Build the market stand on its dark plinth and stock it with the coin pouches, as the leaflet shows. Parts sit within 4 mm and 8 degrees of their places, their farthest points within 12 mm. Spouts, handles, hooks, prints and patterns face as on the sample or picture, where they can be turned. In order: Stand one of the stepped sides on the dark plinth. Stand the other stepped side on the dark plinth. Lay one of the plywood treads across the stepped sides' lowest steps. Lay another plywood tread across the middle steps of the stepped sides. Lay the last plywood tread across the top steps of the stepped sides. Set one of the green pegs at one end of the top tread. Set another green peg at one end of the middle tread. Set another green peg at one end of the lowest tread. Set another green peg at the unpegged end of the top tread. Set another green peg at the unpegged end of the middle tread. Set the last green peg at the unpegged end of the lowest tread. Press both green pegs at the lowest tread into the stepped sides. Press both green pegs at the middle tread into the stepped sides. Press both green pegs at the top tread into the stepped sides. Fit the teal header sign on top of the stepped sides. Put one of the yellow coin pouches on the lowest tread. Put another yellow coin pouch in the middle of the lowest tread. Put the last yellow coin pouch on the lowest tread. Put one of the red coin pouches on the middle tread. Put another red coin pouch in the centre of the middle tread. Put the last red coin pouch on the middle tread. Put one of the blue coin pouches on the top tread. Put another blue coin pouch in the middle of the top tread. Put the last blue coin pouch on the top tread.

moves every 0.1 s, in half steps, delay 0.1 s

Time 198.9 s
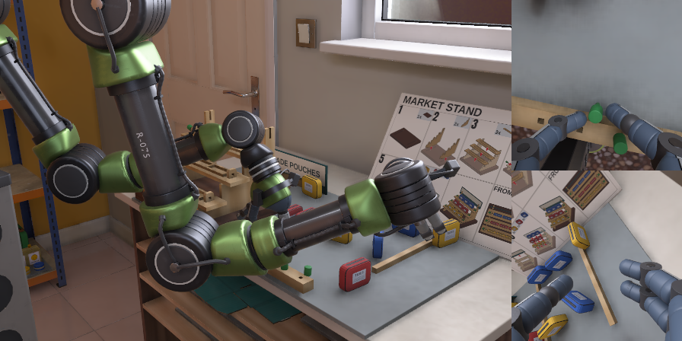C519 R576604479546568557523553418045t500468646i512530647m488530647e473602446 L508630507500599513569510429060t500517645i512397628m488483646e412594517

hold
Lt500495500m500512498
hold
Lm500511498
Lt500496500m500510498
Lt500493499m500514496
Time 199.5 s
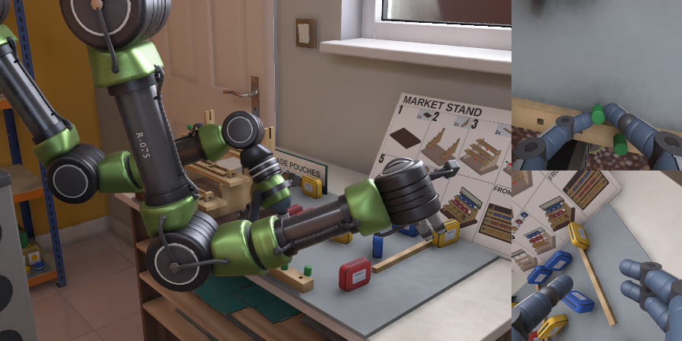C519 R576604479546568557523553418045t500468646i512530647m488530647e473602446 L508630507500599513569510429054t500515646i512397628m488490646e412594517

Lt500491498m500516494
Lt500488496m500518492
Lt500486494m500519490
Lt500484492
hold
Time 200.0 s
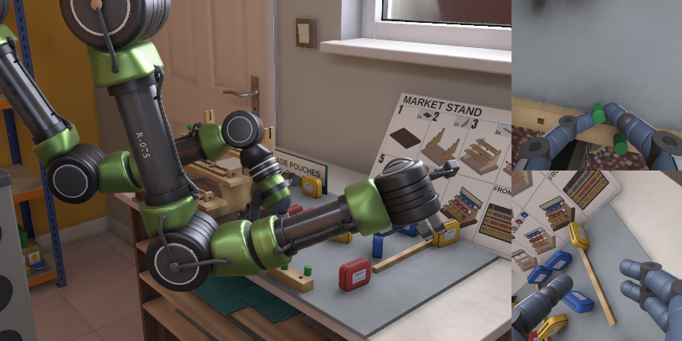C519 R576604479546568557523553418045t500468646i512530647m488530647e473602446 L508630507500599513569510429053t500515647i512397628m488492646e412594517

hold
hold
L498484499501502498500
L498466499
L493450507497498498500
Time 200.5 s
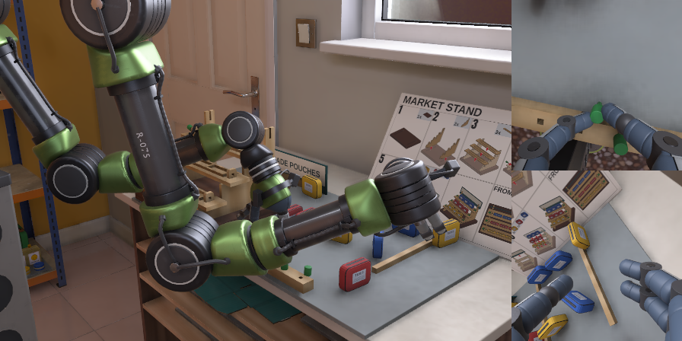C519 R576604479546568557523553418045t500468646i512530647m488530647e473602446 L508629507500599513569510428052t500513645i512397628m488491647e412594517

L483440522489494498500
L461434556476486496500
L438426591464480496500
L417424622458474494500
L404424638454472494500
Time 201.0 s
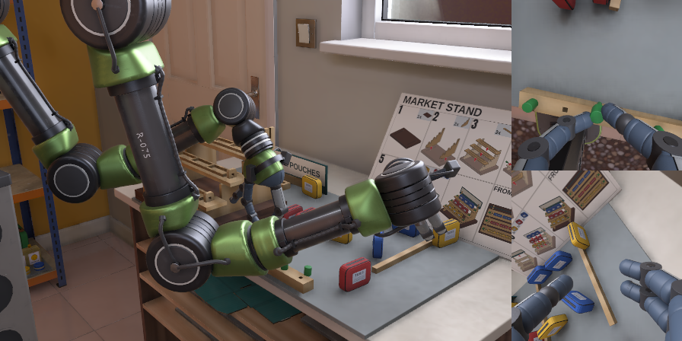C519 R576604479546568557523553418045t500468646i512530647m488530647e473602446 L504619513502600503573501432052t500513645i512397628m488491647e410595521

L399428646451470494500
L397434650449470493500
L394440653449468493500
L395446656449468493500
L394452658448468495500
